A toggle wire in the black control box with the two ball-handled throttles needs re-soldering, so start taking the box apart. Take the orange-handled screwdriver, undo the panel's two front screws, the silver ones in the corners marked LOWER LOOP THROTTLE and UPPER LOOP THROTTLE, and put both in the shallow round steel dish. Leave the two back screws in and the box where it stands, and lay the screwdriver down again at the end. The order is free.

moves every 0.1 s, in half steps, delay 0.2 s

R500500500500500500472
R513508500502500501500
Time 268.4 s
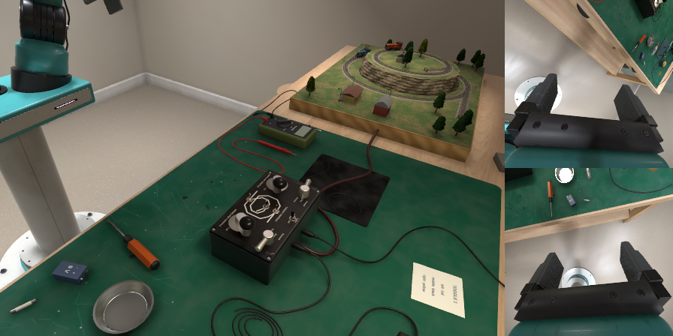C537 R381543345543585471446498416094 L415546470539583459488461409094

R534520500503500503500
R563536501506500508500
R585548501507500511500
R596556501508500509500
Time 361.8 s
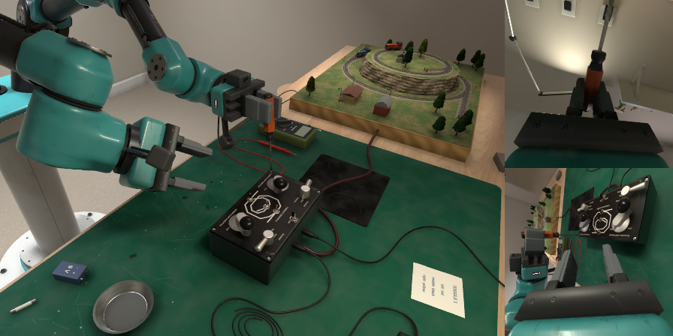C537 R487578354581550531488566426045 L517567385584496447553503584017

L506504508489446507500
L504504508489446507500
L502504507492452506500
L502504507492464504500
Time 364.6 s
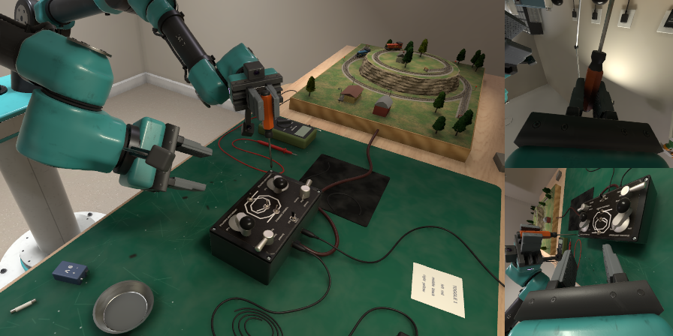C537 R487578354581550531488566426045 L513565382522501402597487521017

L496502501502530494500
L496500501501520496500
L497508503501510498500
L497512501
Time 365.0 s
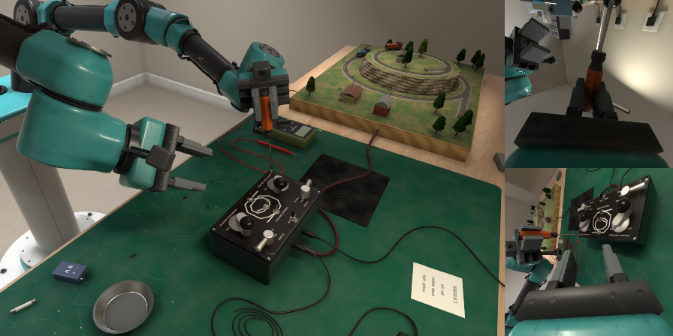C537 R487578354581550531488566426045 L512566382500504400599484500017

L500510500500502500500
hold
L500504500
hold
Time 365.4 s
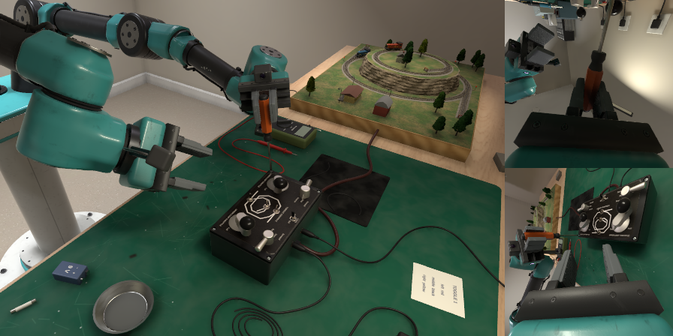C537 R487578354581550531488566426045 L512567382499504400599484498017

hold
L503502499497494501500
L504502499496486501500
L506502500495476503500
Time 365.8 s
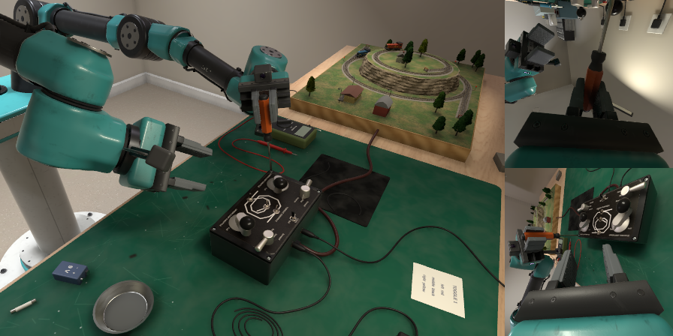C537 R487578354581550531488566426045 L512567382500503400599485500017

L508502500494468505500
L508502500494464505500
L508502500494462505500
L508502500494460506500
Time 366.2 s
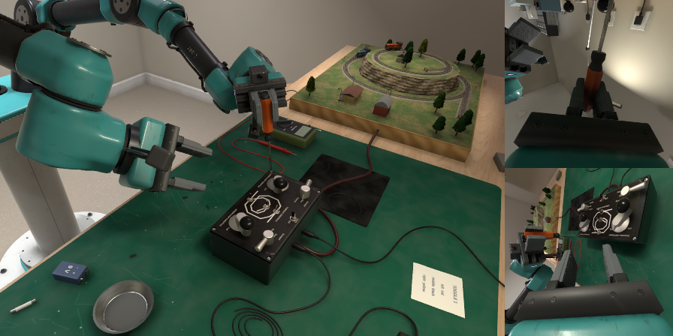C537 R487578354581550531488566426045 L513567382521499402597487521017

L510502501494458506500
L508502502494458506500
L508502502494460506500
L508504502494460506500
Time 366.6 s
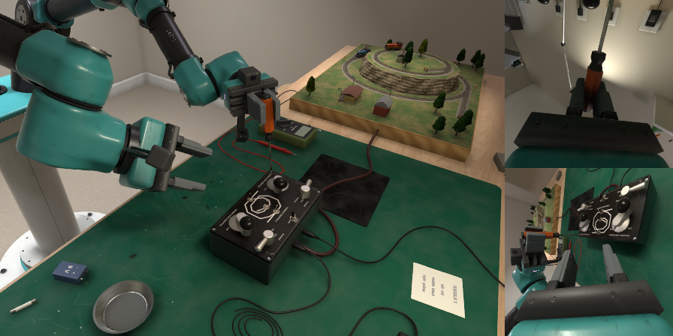C537 R487578354581550531488566426045 L515567383549497413587493549017

L509504505494458506500
L507504504494460506500
L507504504494458506500
L507504504494456506500
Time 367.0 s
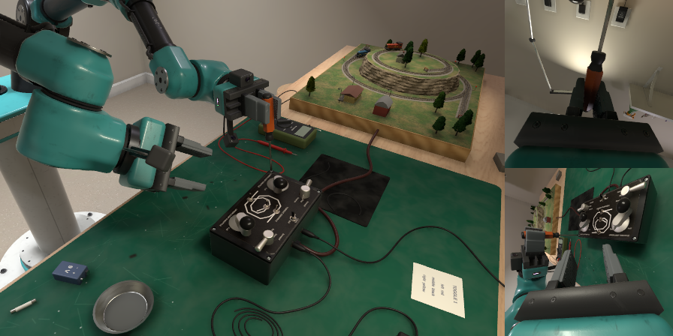C537 R487578354581550531488566426045 L516567384572495431569499573017

L506504506491456508500
L508504509489450507500
L508504509489446507500
L504506508491446508500
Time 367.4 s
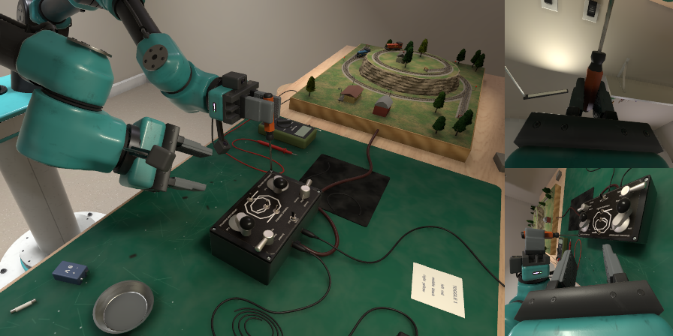C537 R487578354581550531488566426045 L517567386591497459541506591017

L503506509492452506500
L502504507492464504500
L501496504495480503500
L500488500500496500500
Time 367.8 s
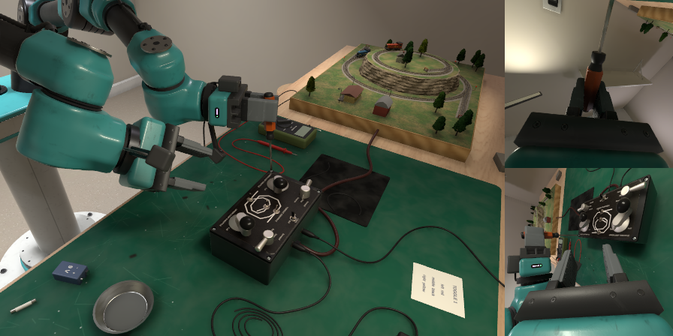C537 R487578354581550531488566426045 L517568388600500492508512599017

L501488498503516497500
L500492494504534495500
L500496492506546494500
L497498489509552492500
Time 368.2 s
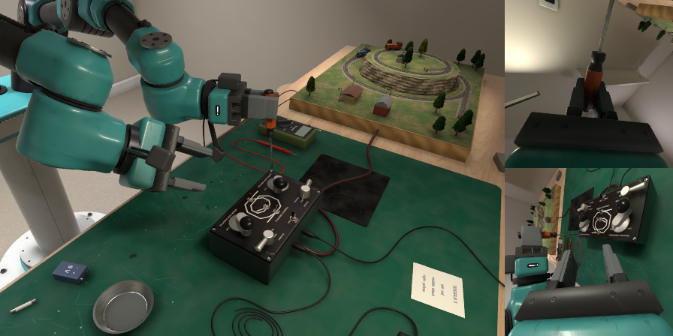C537 R487578354581550531488566426045 L518566387598499482518511598017

L497500491509552492500
L494500492508548494500
L494498494508542494500
L495498494506540494500
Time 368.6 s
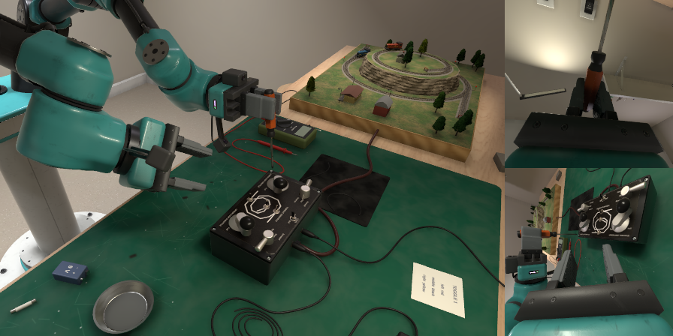C537 R487578354581550531488566426045 L517566385584496446554503584017

L497500495506538494500
L494500494506538494500
L493498496506538494500
L493498496506538495500
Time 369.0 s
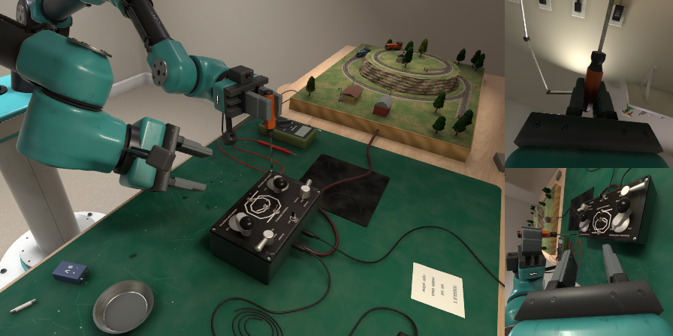C537 R487578354581550531488566426045 L516565384565497424576496565017

L493500496504540495500
L493502496504542493500
L493502496504540493500
L492498498504540493500
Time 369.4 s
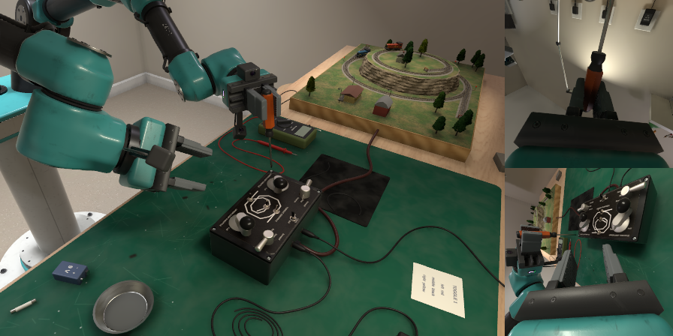C537 R487578354581550531488566426045 L514566383540498408591491540017

L492502500506538494500
L494502500504536493500
L494500500504534495500
L497502501503528497500
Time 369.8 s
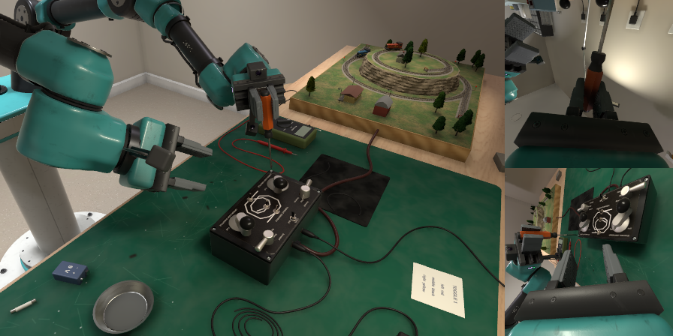C537 R487578354581550531488566426045 L513566382513502401598486513017

L497504501501518496500
L497512503
L497510501
L498506499
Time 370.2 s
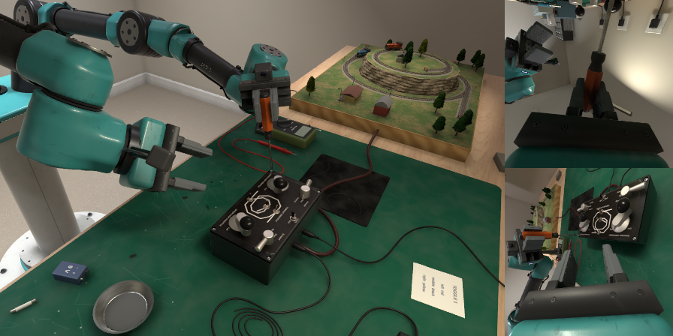C537 R487578354581550531488566426045 L512567382499503400599484498017

hold
hold
L503504499499494502500
L505502497497486503500
